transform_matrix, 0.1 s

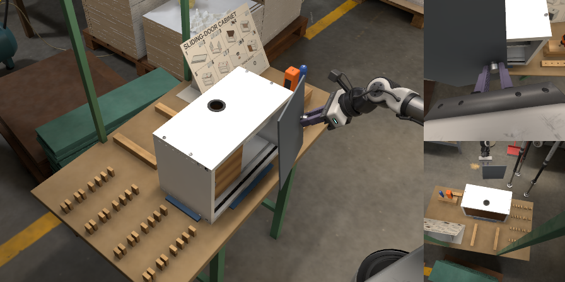R 749 -259 336, 59 42 -69, 57 -82 -1, 21. Base. Camera 151 369 1114, 60 -33 -72, -48 -88 1
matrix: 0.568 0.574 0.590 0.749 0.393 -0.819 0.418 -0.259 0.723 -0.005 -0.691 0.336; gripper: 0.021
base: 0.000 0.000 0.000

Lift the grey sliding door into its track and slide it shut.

matrix: 0.639 0.485 0.597 0.756 0.362 -0.875 0.323 -0.274 0.679 0.010 -0.734 0.285; gripper: 0.000
